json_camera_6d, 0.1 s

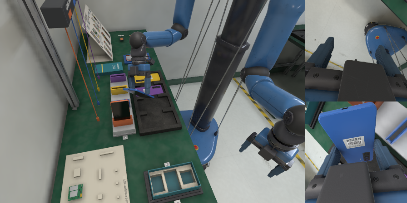R -60 -50 779, 2 97 23, -85 -10 51, 76. L 352 196 555, -3 68 73, -60 -60 53, 94. Base. Camera 713, 3 -68 -73
{"right": {"position": [-0.060, -0.050, 0.779], "rotation": [-0.519, 0.209, -0.829, -0.854, -0.102, 0.510], "gripper": 0.076}, "left": {"position": [0.352, 0.196, 0.555], "rotation": [-0.799, 0.425, -0.426, -0.601, -0.598, 0.530], "gripper": 0.094}, "base": [0.000, 0.000, 0.000]}

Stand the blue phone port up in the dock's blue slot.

{"right": {"position": [-0.086, -0.068, 0.776], "rotation": [-0.377, 0.095, -0.921, -0.926, -0.015, 0.378], "gripper": 0.067}, "left": {"position": [0.352, 0.197, 0.555], "rotation": [-0.799, 0.425, -0.426, -0.601, -0.598, 0.530], "gripper": 0.094}, "base": [0.000, 0.000, 0.000]}
